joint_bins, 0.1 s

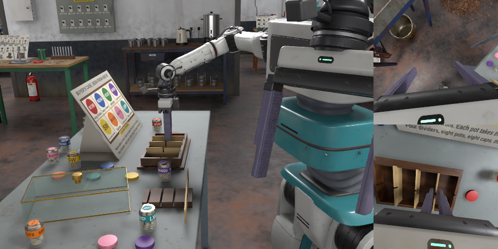R joints 76 93 -96 99 -93 70 27, 339 -540 45, 0 0 -100, -35 -94 0, 16. L joints 114 86 -81 122 -87 110 -115, 366 424 321, 26 15 -95, 50 -87 0, 128. Torso joints 404. Base. Camera 615 782 539, -24 -92 -31, -96 27 -3

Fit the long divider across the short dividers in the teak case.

129 129 130 129 128 131 128 32 128 128 128 128 128 128 128 255 128 128 128 128
